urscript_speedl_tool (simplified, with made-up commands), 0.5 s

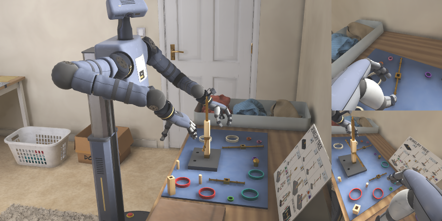R 22 579 1273, -11 95 28, 94 0 35, 96, tips 15 -12 123, 21 106 124, 4 106 125, -13 107 122, -28 104 102. L 278 740 1753, 22 89 -41, -84 -5 -55, 40, tips 15 -20 125, 24 -74 126, 7 -75 125, -10 -40 66, -21 -38 59. Base. Camera 892, -1 35 94, 100 4 0

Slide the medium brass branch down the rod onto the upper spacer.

right: speedl(in_tool([0.000, 0.000, 0.000, 0.00, 0.00, 0.00]), a=5)
right: rq_move(0)
right: set_thumb([0.000, 0.000, 0.000])
right: set_index([0.000, 0.000, 0.000])
right: set_middle([0.000, 0.000, 0.000])
right: set_ring([0.000, 0.000, 0.000])
right: set_little([0.000, 0.000, 0.000])
left: speedl(in_tool([-0.002, -0.077, 0.050, 0.31, -0.02, -0.61]), a=5)
left: rq_move(149)
left: set_thumb([0.000, 0.000, 0.000])
left: set_index([0.000, 0.000, 0.000])
left: set_middle([0.000, 0.000, 0.000])
left: set_ring([0.000, 0.000, 0.000])
left: set_little([0.000, 0.000, 0.000])
set_base([0.000, 0.000, 0.000])
